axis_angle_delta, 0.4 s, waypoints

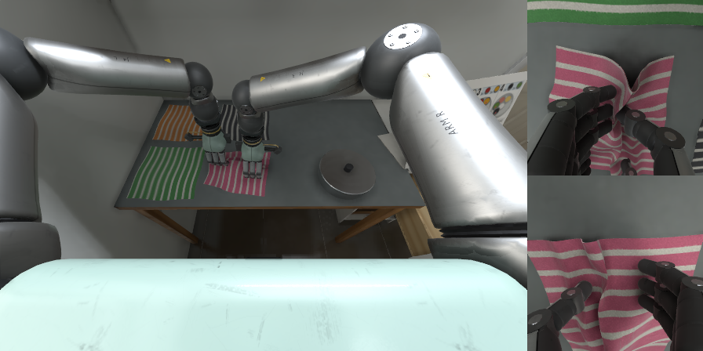R 513 36 810, -2 0 -100, -100 8 2, 52, tips 0 -36 145, 23 34 147, 0 34 146, -23 34 146. L 532 162 835, -2 0 -100, 100 -10 -2, 0, tips 0 9 144, 23 -8 147, 0 -9 146, -23 -8 147. Base. Head 0 58. Camera 125 1 1376, 53 0 -85, 0 -100 0

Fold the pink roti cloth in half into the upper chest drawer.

right position: -0.1 0.0 -1.3; gripper: 5.3; thumb: 0.0 0.0 0.0; index: 0.0 0.0 0.0; middle: 0.0 0.1 0.0; ring: 0.0 0.1 0.0
left position: 0.0 0.0 0.0; thumb: 0.0 -0.3 -0.1; index: 0.0 0.0 0.0; middle: 0.0 0.7 -0.3; ring: 0.0 0.0 0.0
base: 0.0 0.0 0.0
head: 0.1 0.0
